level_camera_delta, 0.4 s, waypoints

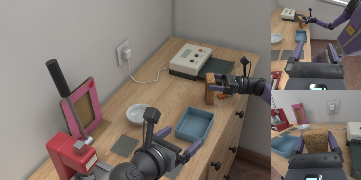R 223 635 820, -98 -15 11, 11 0 99, 61. L 61 476 416, 65 24 73, 76 -8 -65, 68. Camera 727, -5 62 78, 100 9 0

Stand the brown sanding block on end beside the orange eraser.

R502502500501500503491 L499500501
